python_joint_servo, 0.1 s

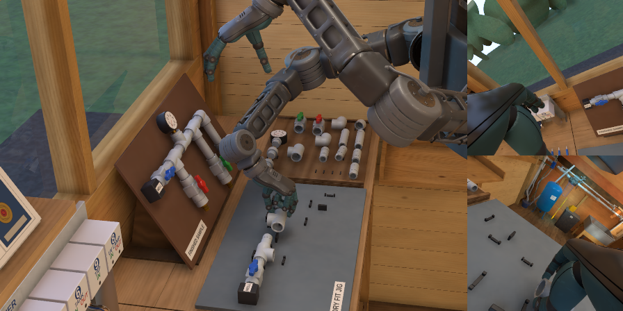R joints 73 22 -94 74 113 -89 -111, 457 -59 66, 0 0 -100, -95 32 0, 17, tips 15 24 124, 15 68 125, 6 44 63, -10 43 56. L joints 111 34 -69 88 -104 101 -130, 566 143 554, 0 0 -100, -100 0 0, 96, tips 15 12 123, 21 -106 124, 4 -106 125, -13 -107 122. Torso joints 629. Base. Camera 686 1536 1107, -6 -88 -47, -99 10 -5
right.servo_j([1.280, 0.379, -1.637, 1.297, 1.968, -1.545, -1.944])
right.gripper.move(0.017)
right.move_thumb(0.015, 0.024, 0.124)
right.move_index(0.015, 0.068, 0.125)
right.move_middle(0.006, 0.044, 0.063)
right.move_ring(-0.010, 0.043, 0.056)
left.servo_j([1.940, 0.592, -1.212, 1.534, -1.811, 1.759, -2.262])
left.gripper.move(0.096)
left.move_thumb(0.015, 0.012, 0.123)
left.move_index(0.021, -0.106, 0.124)
left.move_middle(0.004, -0.106, 0.125)
left.move_ring(-0.013, -0.107, 0.122)
torso.move(0.629)
base.move(0.000, 0.000, 0.000)

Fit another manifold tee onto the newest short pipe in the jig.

right.servo_j([1.276, 0.368, -1.636, 1.269, 1.966, -1.550, -1.961])
right.gripper.move(0.001)
right.move_thumb(0.016, 0.039, 0.120)
right.move_index(0.017, 0.054, 0.121)
